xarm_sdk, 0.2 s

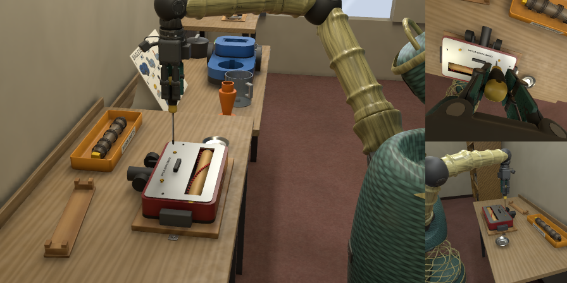R 679 -270 233, 0 0 -100, -4 -100 0, 31. Camera 432 1051 744, 9 -89 -44, -99 -11 2
arm.set_servo_cartesian([679.4, -270.2, 233.3, 179.9, -0.1, -2.5])
arm.set_gripper_position(235)

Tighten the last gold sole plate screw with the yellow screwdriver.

arm.set_servo_cartesian([680.5, -251.2, 239.0, 180.0, -0.1, 18.5])
arm.set_gripper_position(163)
